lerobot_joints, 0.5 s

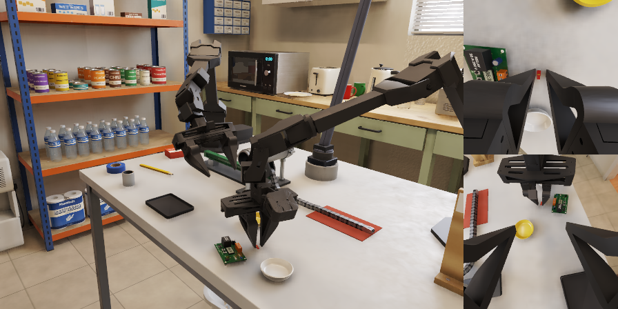R joints 44 32 73 42 45 122, 432 23 978, 7 72 -70, 98 -16 -7, 66. L joints 39 36 78 -1 68 108, 446 163 862, -1 3 -100, -94 35 2, 14. Camera 915 603 1256, -63 -71 -31, -75 66 2
{"right_j1.pos": 44.0, "right_j2.pos": 32.1, "right_j3.pos": 73.5, "right_j4.pos": 41.9, "right_j5.pos": 44.6, "right_j6.pos": 122.3, "right_grip.pos": 100, "left_j1.pos": 38.8, "left_j2.pos": 35.9, "left_j3.pos": 77.7, "left_j4.pos": -0.7, "left_j5.pos": 68.0, "left_j6.pos": 108.4, "left_grip.pos": 21}

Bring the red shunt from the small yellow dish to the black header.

{"right_j1.pos": 44.0, "right_j2.pos": 32.1, "right_j3.pos": 73.5, "right_j4.pos": 41.9, "right_j5.pos": 44.6, "right_j6.pos": 122.3, "right_grip.pos": 100, "left_j1.pos": 37.8, "left_j2.pos": 35.2, "left_j3.pos": 77.9, "left_j4.pos": 1.6, "left_j5.pos": 67.4, "left_j6.pos": 106.8, "left_grip.pos": 22}
